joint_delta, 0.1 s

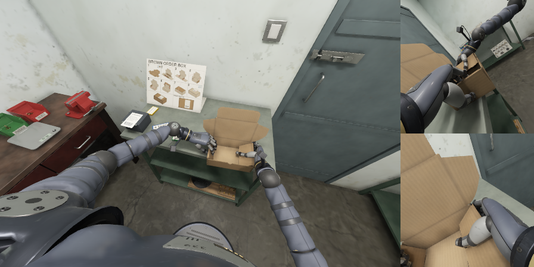R joints 3 18 -24 101 -4 -30 93, 570 -102 879, 49 71 -50, 83 -56 2, 80, tips 15 -1 124, 21 94 125, 4 94 125, -12 95 121, -28 96 107. L joints 36 36 -54 79 119 -54 -85, 502 66 878, 3 -51 -86, -4 86 -51, 16, tips 19 -28 124, 30 -59 125, 4 -60 124, -12 -61 121, -26 -62 109. Torso joints 767. Base. Head 15 50. Camera 124 20 1474, 62 17 -77, 26 -97 0

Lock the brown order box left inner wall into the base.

R502497502492499508501499t499501500i500500500m500500500r500499500l500500500 L495485492457521495457485t500463484i490521490m501509496r500502499l500504499 T499 B500500500
